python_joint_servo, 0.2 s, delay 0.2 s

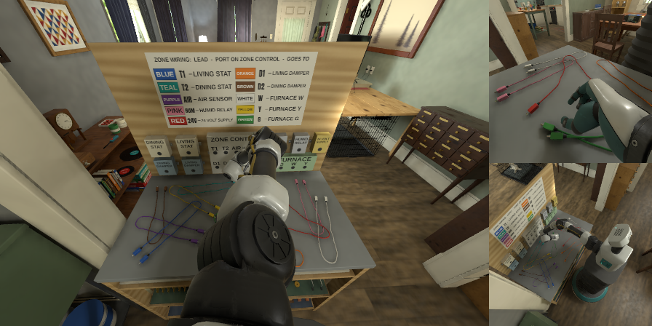R joints -54 81 57 -89 87 26, -42 -655 899, -48 -40 -78, -64 77 0, 17, tips 15 24 124, 15 69 125, 6 44 75, -10 40 66, -21 39 60. Torso joints 440. Base. Head -83 39. Camera -1 -93 1554, 9 -77 -63, -99 -12 0
arm.servo_j([-0.941, 1.412, 0.992, -1.553, 1.515, 0.458])
arm.gripper.move(0.017)
arm.move_thumb(0.015, 0.024, 0.124)
arm.move_index(0.015, 0.069, 0.125)
arm.move_middle(0.006, 0.044, 0.075)
arm.move_ring(-0.010, 0.040, 0.066)
arm.move_little(-0.021, 0.039, 0.060)
torso.move(0.440)
base.move(0.000, 0.000, 0.000)
head.move(-1.452, 0.682)

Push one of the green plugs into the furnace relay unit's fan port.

arm.servo_j([-0.669, 1.306, 0.964, -1.887, 1.709, 0.495])
arm.move_thumb(0.015, 0.024, 0.125)
arm.move_middle(0.006, 0.043, 0.074)
